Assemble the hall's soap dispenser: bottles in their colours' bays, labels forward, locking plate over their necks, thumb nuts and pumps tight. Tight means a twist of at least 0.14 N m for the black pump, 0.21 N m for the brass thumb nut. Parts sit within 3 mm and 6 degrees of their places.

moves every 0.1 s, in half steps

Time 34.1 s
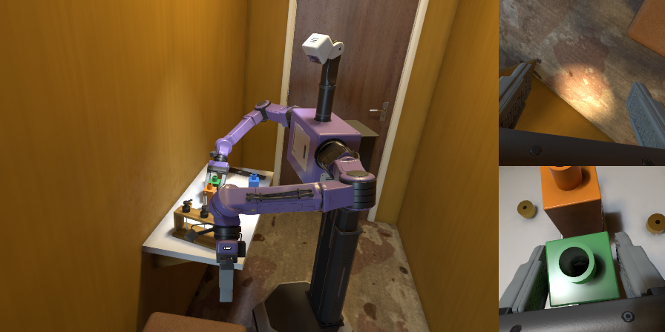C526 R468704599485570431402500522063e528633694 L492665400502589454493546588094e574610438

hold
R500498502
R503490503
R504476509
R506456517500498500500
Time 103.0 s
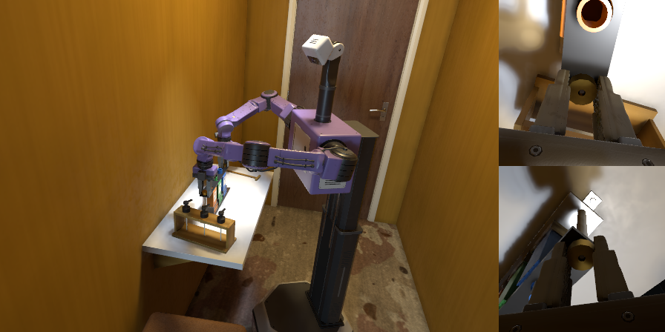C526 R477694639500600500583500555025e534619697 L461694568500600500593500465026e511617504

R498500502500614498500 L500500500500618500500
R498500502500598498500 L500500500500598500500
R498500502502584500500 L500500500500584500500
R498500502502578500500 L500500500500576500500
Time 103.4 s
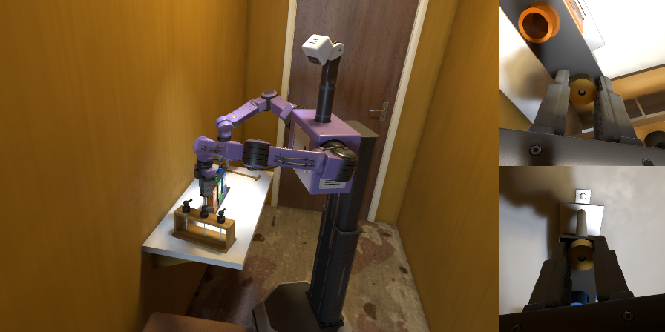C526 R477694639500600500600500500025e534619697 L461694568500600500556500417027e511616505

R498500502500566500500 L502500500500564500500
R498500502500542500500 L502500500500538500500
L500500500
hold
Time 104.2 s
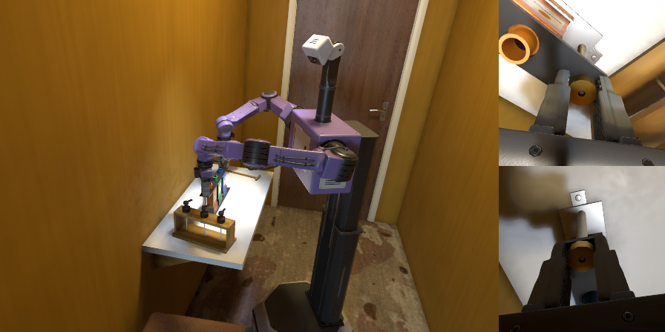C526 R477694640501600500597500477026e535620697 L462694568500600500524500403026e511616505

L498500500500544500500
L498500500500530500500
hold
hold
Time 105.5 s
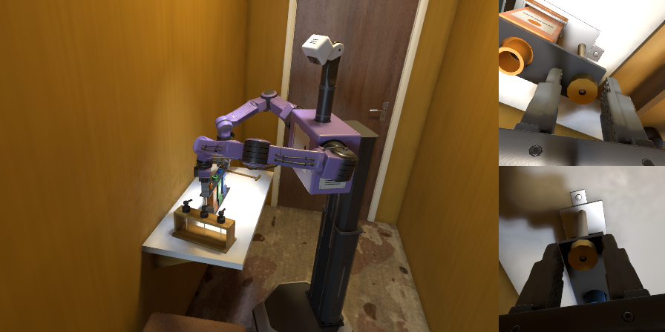C526 R477693640501600500597499476040e534619697 L461693569500600500508500400040e511615505

R496460501506484501500e495496497 L499464494500482500500
R490450502515466501500 L496458491500462500500
R482448502525442501500 L491462486500434500500
R473448500533420503500 L487470480500410500500
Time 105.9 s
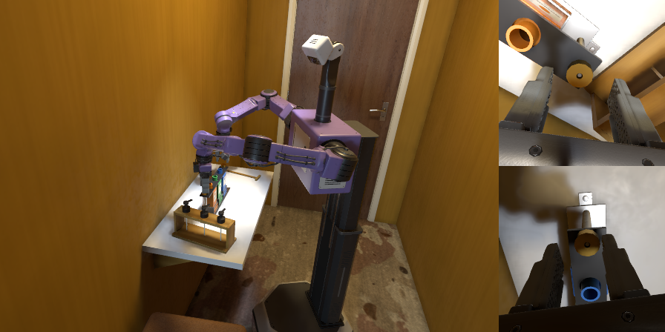C526 R475685640499600508600501495040e532617696 L461686567500600500529500404056e512612504

R465452500539406508500 L484478475500396500500
R461454499542400513500 L486484474502392500500
R459454499539398520500 L486486474500390500500
R458454495536396525500 L486488474500386500500
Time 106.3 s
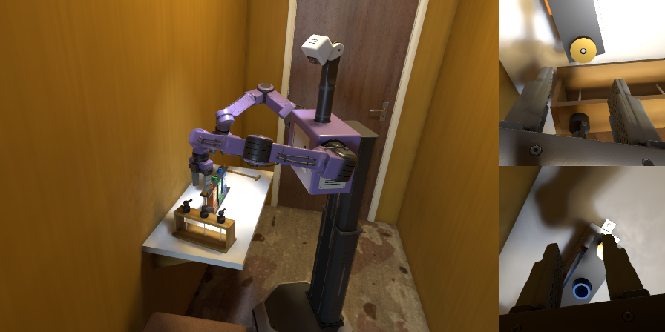C526 R468676640480594527584502555040e527609692 L458683563500600500583500444056e512611501

R457454491530396532500 L484490473500382500500
R456454487525396537500 L482494473500382500500
R455452483517396541500 L482498473500382500500
R458452479512398542500 L481500471500382500500
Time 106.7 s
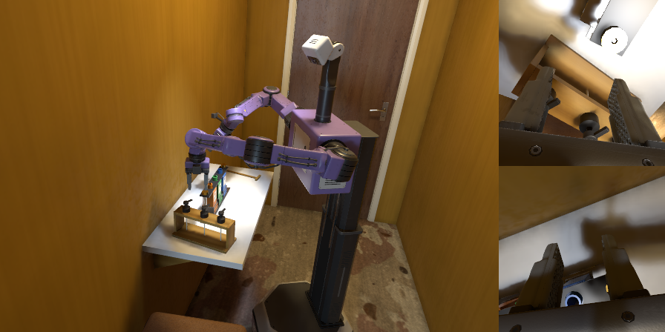C526 R460668637444582516531503595040e537616698 L455682558500600500599500515056e512611498

R462454478505402542500 L483500471500382500500
R468456478501410541500 L483500471500384500500
R476466483499432531500 L481498471500384500500
R483476487499454523500 L481500469500384500500
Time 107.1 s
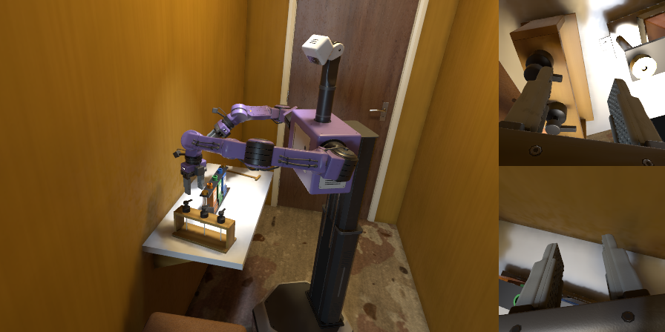C526 R454660634427566480475502597040e554640701 L451682552500600500562500578056e513613496

R490488492499476513500 L483500471500386500500
L483502471500390500500
R500498500 L484500473500388500500
L483500471500386500500
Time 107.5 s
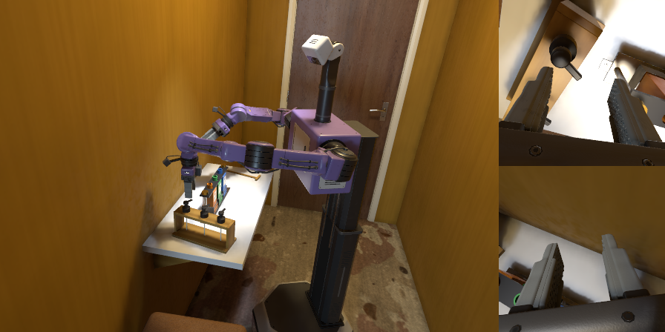C526 R453658633426561472464500593040e556643701 L448682547500600501495499600056e513614494

L484498473500390500500
L484500475500400500500
L487500480500422500500
L493500487500446500500
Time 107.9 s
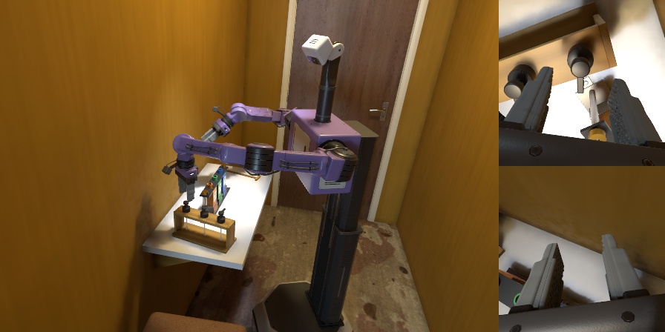C526 R453658633426561472464500593040e556643701 L445682542500600500436499577056e513615493

L496500493500472500500
L500500498
hold
hold
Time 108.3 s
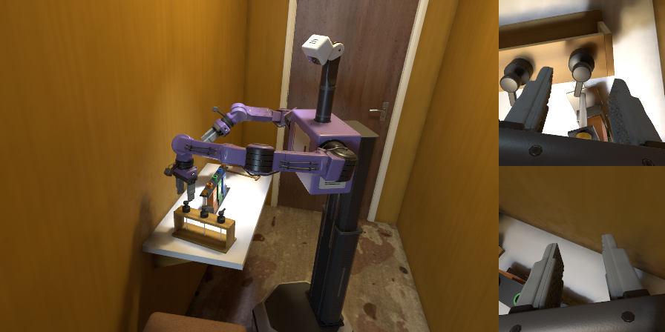C526 R453658633426561472465500593040e556643701 L445682541500600500427499568056e513615493

L500510500
L500524500498500498500
L500544500
L500558500
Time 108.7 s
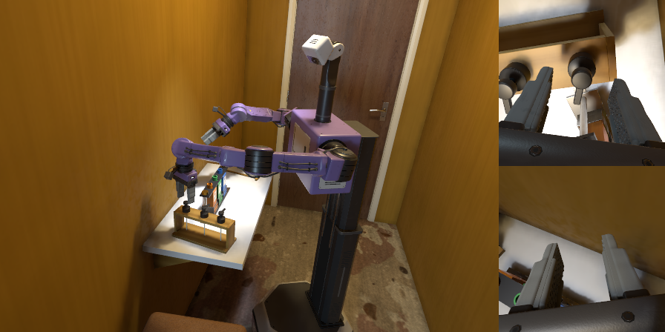C526 R453658633426561472465500593040e556643701 L445687542500600499427501569056e512617494

L500564500
L500560500
L502546500
L500528500
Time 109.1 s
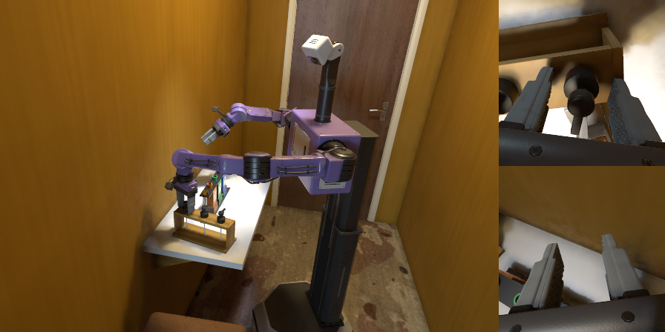C526 R453658633426561472465500593040e556643701 L445697542501600499427501568056e512623495

L500512500
L500504500
hold
L500500498500500500460
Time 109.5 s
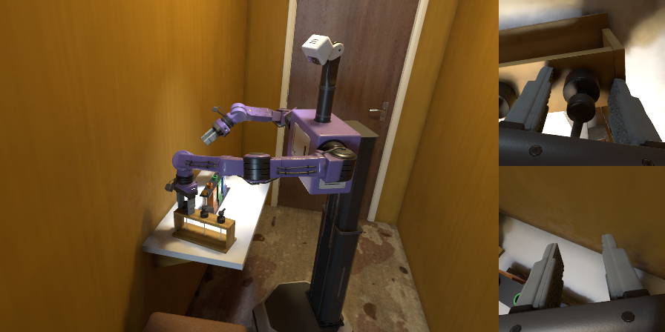C526 R453658633426561472465500593040e556643701 L445698542500600499427501568055e512624495

L500500498500500500460
L500500500500500500460
hold
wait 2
L500488500
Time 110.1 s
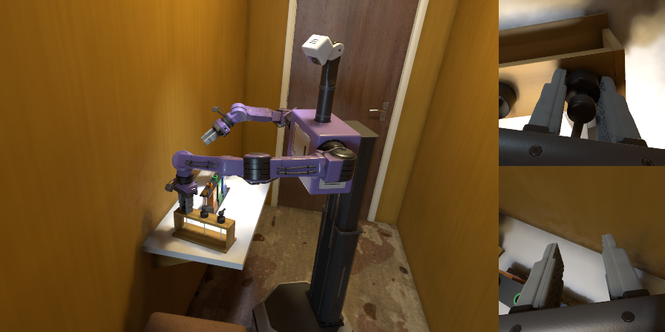C526 R453658633426561472465500593040e556643701 L445698542500600499427501568032e512624495

L500474500
L500448500
R502500500 L502428500
L502412500
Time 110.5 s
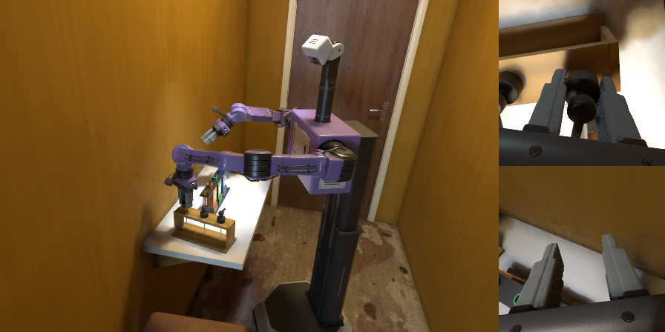C526 R453658633426561472465500593040e556643701 L445690542500600499427500569032e512620494

L502404500
L500400502
L504402507500506500500
L512408526500518500500
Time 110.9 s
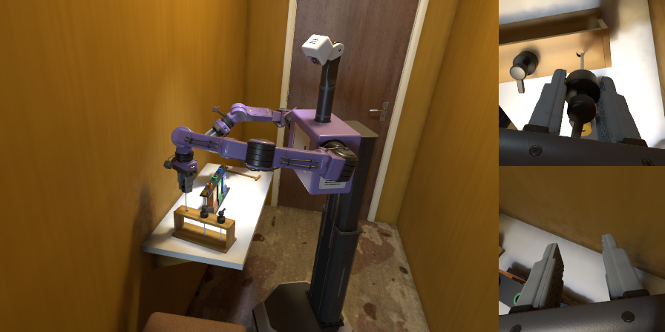C526 R453658633426561472465500593040e556643701 L445672542500600499428500569032e513610494

L523420546500534500500
L535438572500550498500
L543456593500564498500
L551474609500574500500
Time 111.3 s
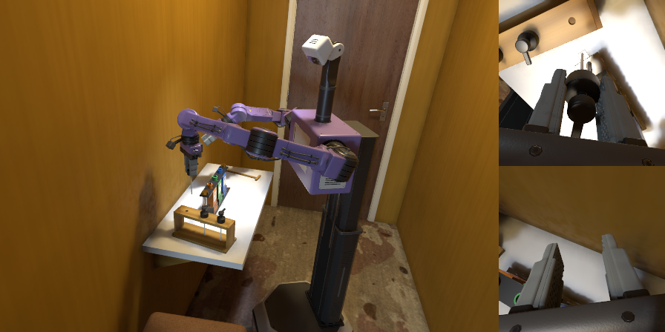C526 R453658633426561472465500593040e556643701 L450660554500600499450501587032e514603500

L557488616502578500500
L557496618502578500500
L554504613502574500500
L545514592502562500500
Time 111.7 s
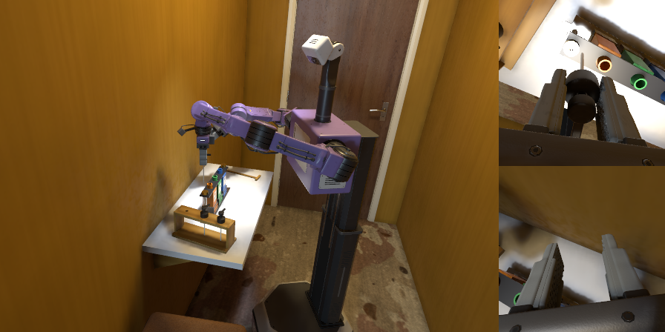C526 R453658633426561472465500594040e556643701 L460658575500600499498501600032e514602511

L533524566502544500500
L519526537502526500500
L507524515
hold
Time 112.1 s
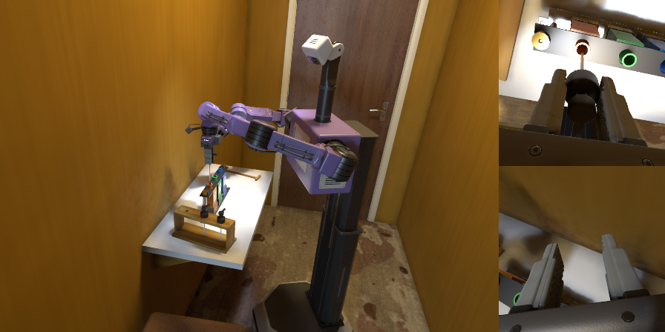C526 R453658633426561472465500593040e556643701 L465663584500600500519500598032e514604516

L500506500
hold
hold
L500508500
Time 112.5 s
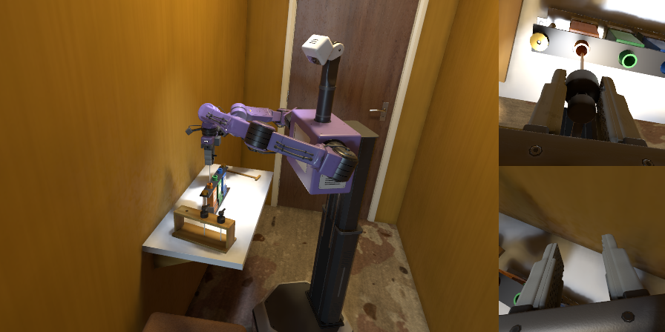C526 R453658633426561472465500593040e556643701 L465664585500600500519500598032e514605516

L500520500498500500500
L500540500
L500558500
L500574498
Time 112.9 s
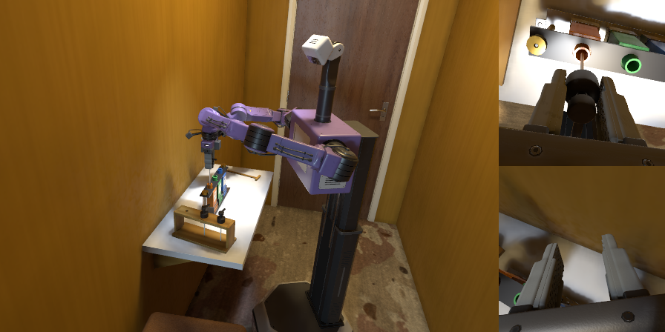C526 R453658633426561472465500593040e556643701 L465670585500600499519501598032e513608517

L500582498
L500578498
L502568500
L502548500
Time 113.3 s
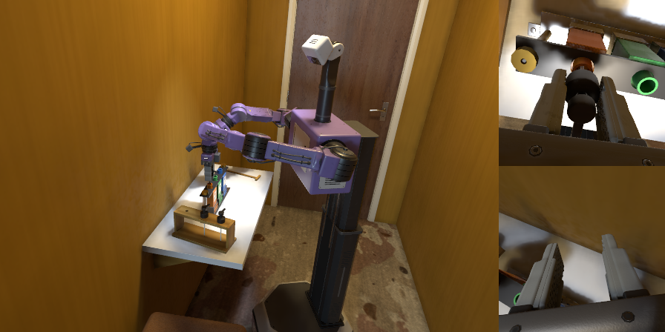C526 R453658633426561472465500593040e556643701 L465684584500600499519501598032e511615517

L502530500
L500514500
hold
hold
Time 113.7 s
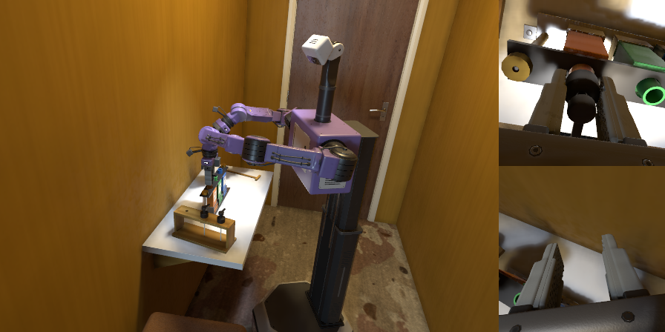C526 R453658633426561472465500593040e556643701 L465688585500600499519501598032e511618517

hold
L500504500
L500508500502500500500
L500510500
L500512498
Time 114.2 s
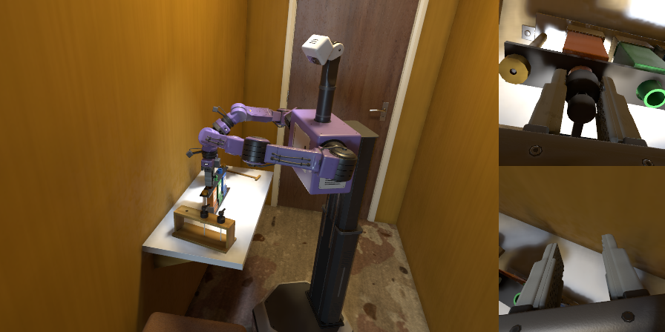C526 R453658633426561472465500593040e556643701 L465690585500600500519500598032e511618516

L500512498
L500512500
hold
hold
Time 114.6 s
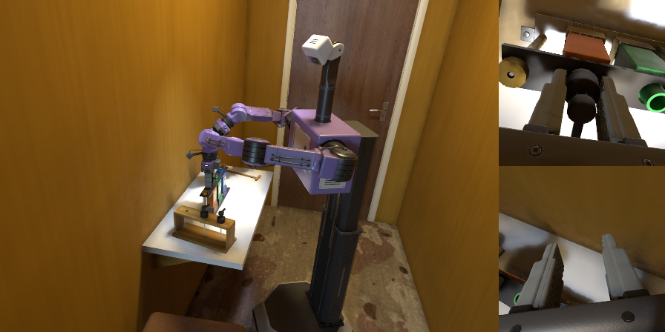C526 R453658633426561472465500593040e556643701 L465691585500600500519500598032e511619517

hold
hold
L500502500500546500500
L500500500500592500500
L500500500500622500500
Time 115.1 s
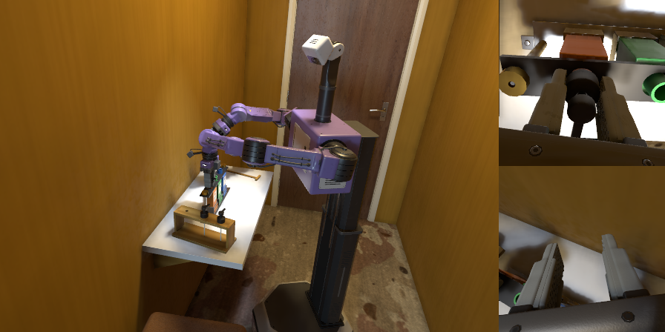C526 R453658633426561472465500593040e556643701 L465691585500600500543500590032e511619517

L500500500502628500500
L500500500500630500500
L500502498500630500500
L498502500500630500500
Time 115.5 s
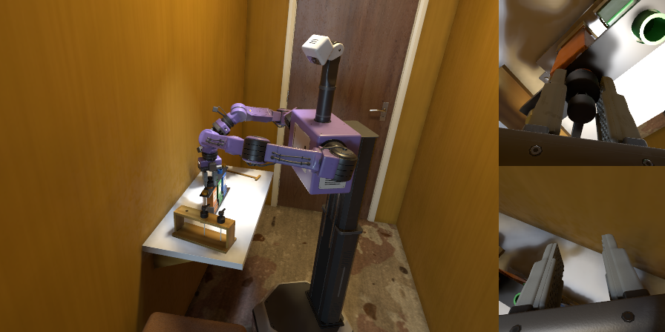C526 R453658633426561472465500593040e556643701 L465691585500600500595500530032e511618517

L498502498500630500500
L498500498500630500500
L498502498500630500500
L500502498500628500500
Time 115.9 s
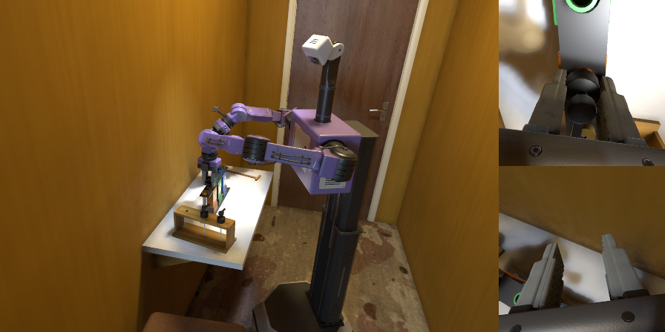C526 R453658633426561472465500593040e556643701 L465691585501600501587500451032e511617517

L500502500498630502500
L500502500498630502500
L498502500498630502500
L498500498500630500500
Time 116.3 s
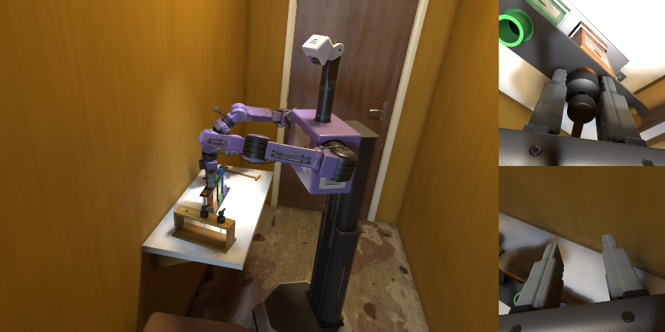C526 R453658633426561472465500593040e556643701 L465692585500600500523500403032e511617518

L498500498500622500500
L498500500500584500500
hold
L500500500
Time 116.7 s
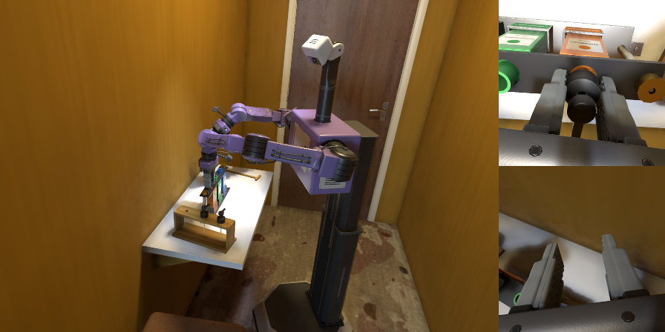C526 R453658633426561472465500593040e556643701 L465692585501600500467500406032e511616518

hold
hold
L500500498500502500540
L500500498498502500540
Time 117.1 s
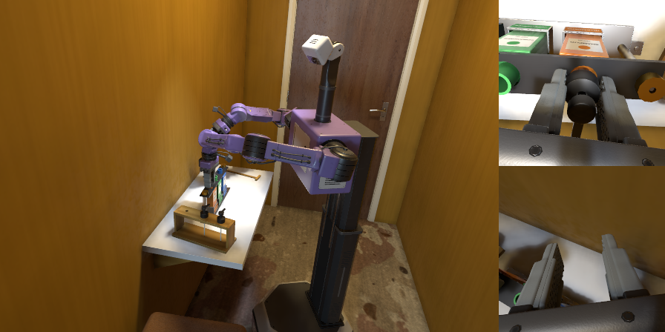C526 R453658633426561472464500593040e556643701 L465692585501600500466500406044e511616518

L500500500498500502530
hold
L500500500500492500500
L500500498500456500500
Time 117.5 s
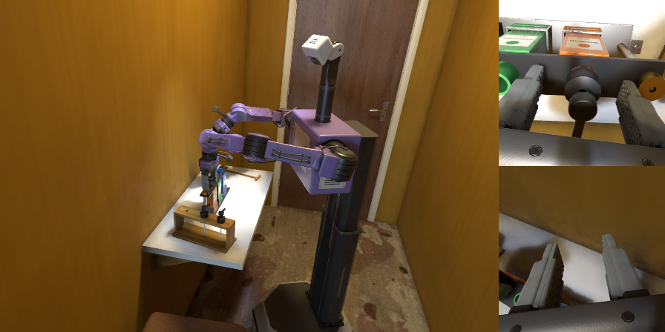C526 R453658633426561472465500593040e556643701 L465692585500600499467499406074e511616518

L500502498500414500500
L500502498500386500500
L502500500500376500500
L502498500500374502500
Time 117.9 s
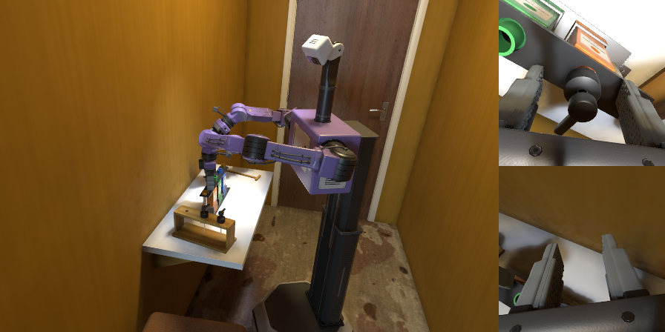C526 R453658633426561472465500593040e556643701 L464692585500600499528499404074e511617518

L500498500500374502500
L500500500500376500500
L500500500500376500500e500500502
L502500500500376500500
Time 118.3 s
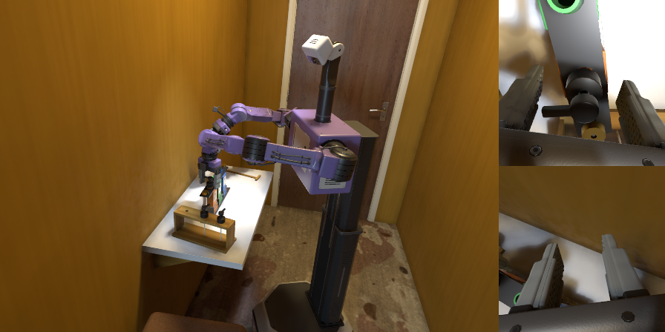C526 R453658633426561472465500593040e556643701 L465692585500600499588499453074e511618518

L500500500500374500500
L500500500500374500500
L500500500500374500500
L502500500500376502500
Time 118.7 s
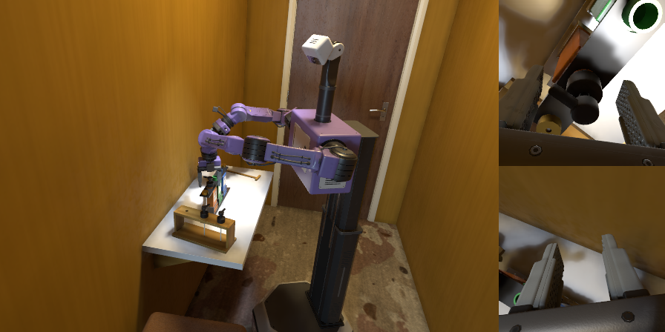C526 R453658633426561472465500593040e556643701 L464692585501600500595499531074e511618518

L502500500500376502500
L500500500500374500500
L500500498500374500500
L500500500500374500500
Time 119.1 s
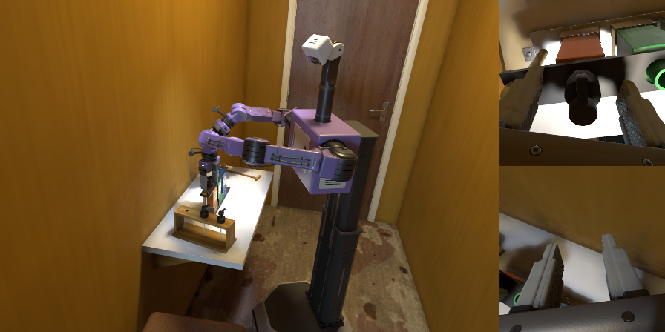C526 R453658633426561472465500593040e556643701 L465692585500600500544500590074e511619517

L500500500500382500500
L500500500500420500500
L500500498500462500460
L500500500500490500460
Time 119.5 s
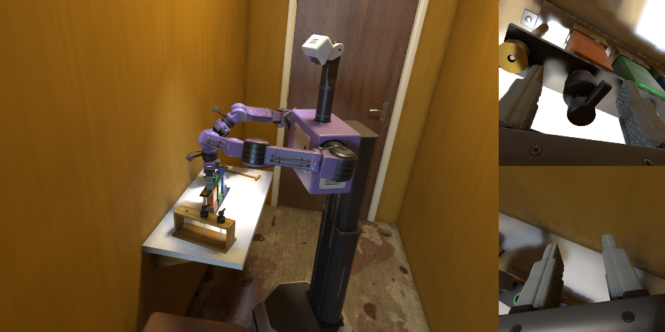C526 R453658633426561472465500593040e556643701 L465692585500600500490500600072e511620516

L500500500500498500460
L500500500500500500460
hold
hold
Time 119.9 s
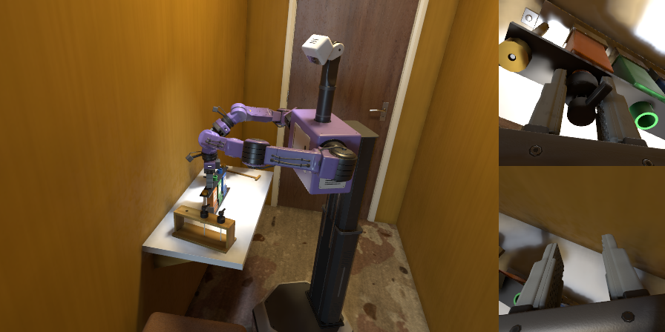C526 R453658633426561472465500593040e556643701 L465692585500600500489500599032e511620517

L500500500500508500500
L500500500500544500500
L500500500500586500500
L500500498500616500500
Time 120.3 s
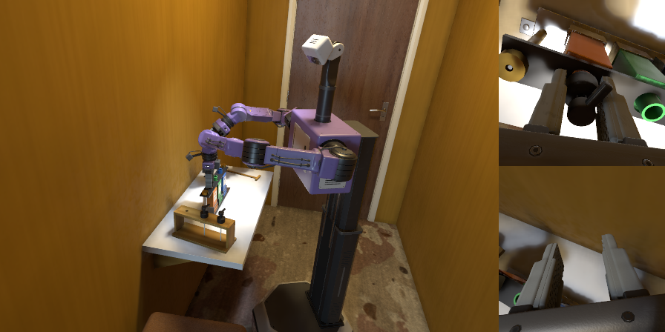C526 R453658633426561472465500593040e556643701 L465692585500600500514500599032e511620517

L502500498500624500500
L502500498500626500500
L500500498500626500500
L500500498498626500500
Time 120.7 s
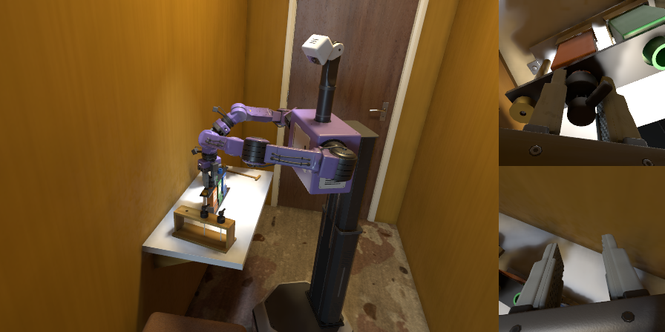C526 R453658633426561472465501593040e556643701 L465692585501600501581499559032e511619517

L500500498498626500500
L500500498498626500500
L500500498500626500500
L500500498500626500500
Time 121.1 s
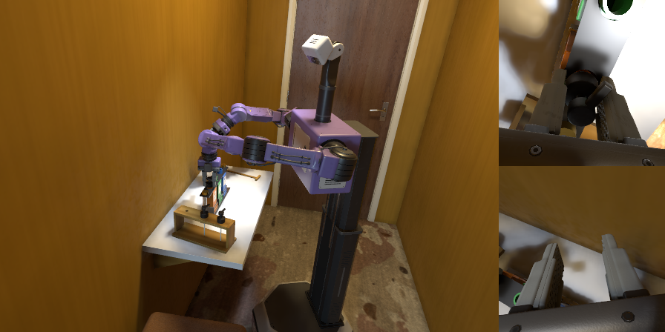C526 R453658633426561472465501593040e556643701 L465692585501600500599499483032e511618518

L500500498500626500500
L500500498500626502500
L500500498498624502500
L500500500498624502500
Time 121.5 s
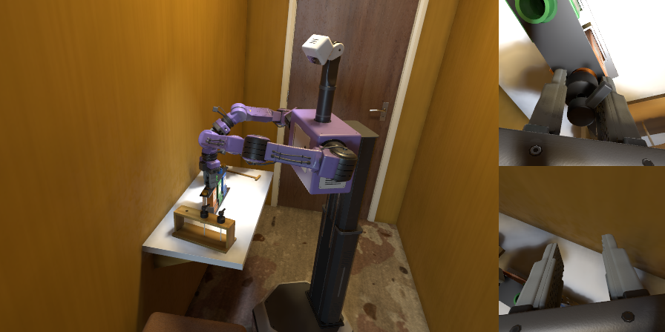C526 R453658633426561472464500593040e556643701 L465692585500600500557500418032e511617518

L498500500498626500500
L498500500500626500500
L498500500500618500500
L498500500500582500500
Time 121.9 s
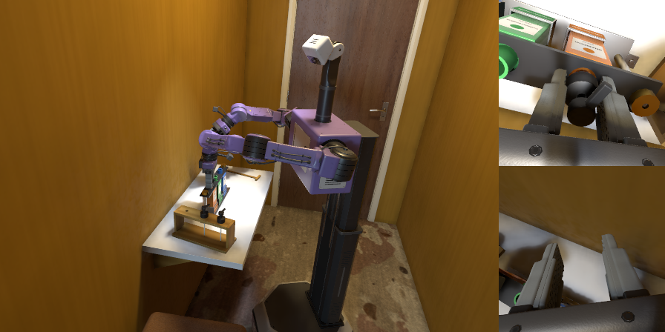C526 R453658633426561472464500593040e556643701 L465692585500600500482500402032e511617518

hold
hold
L498500498500502502500
hold
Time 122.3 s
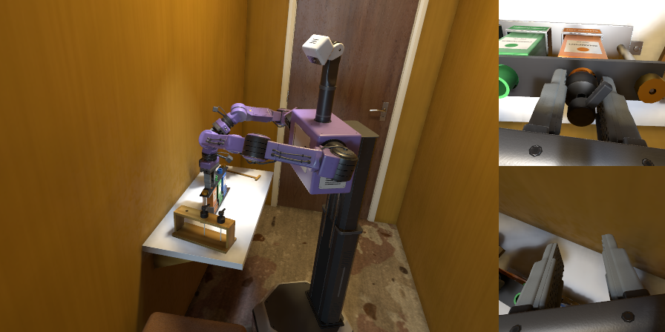C526 R453658633426561472464500593040e556643701 L465692585500600500465500406032e511616518

hold
L498500500500498500540
L498500500500498500540
L500500500500498500521
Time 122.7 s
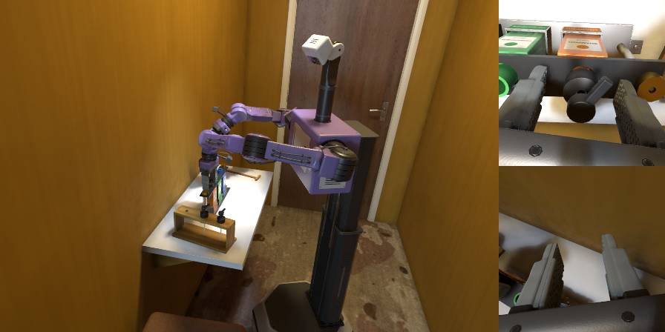C526 R453658633426561472465500593040e556643701 L465692585500600500465500406072e511616518

hold
L500500500500492502500
L500500500500458500500
L500500500500418500500
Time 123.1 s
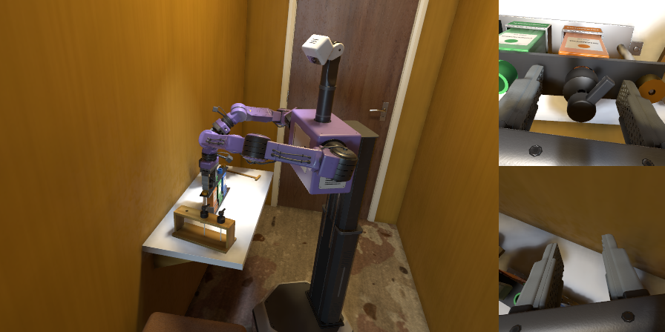C526 R453658633426561472465500593040e556643701 L464692585500600500473500404074e511616518

L500500500500390500500
L500500500500382500500
L500500500500380500500
L500498500500380500500
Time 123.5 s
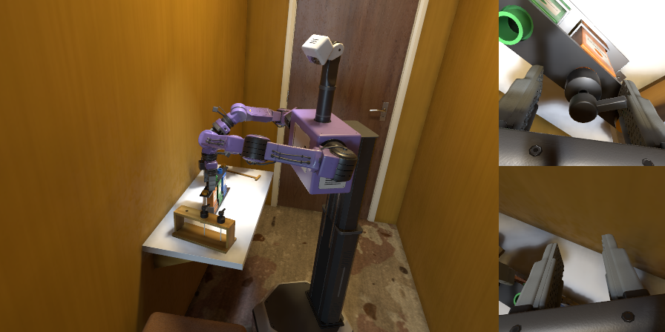C526 R453658633426561472465500593040e556643701 L464692585500600500543500410074e511617518

L500500500500380502500
L500500500500380502500e500494502
L502500500500380500500
L500498500500380500500
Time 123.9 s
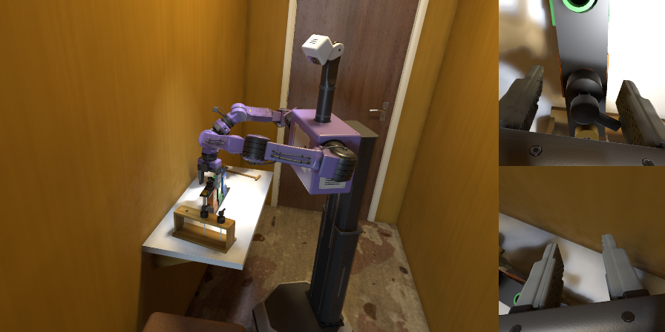C526 R453658633426561472465500593040e556643701 L464692585500600499594500465074e511617518

L500498500500378500500
L500500500500378500500
L500500498500380500500
L500500498500388500500
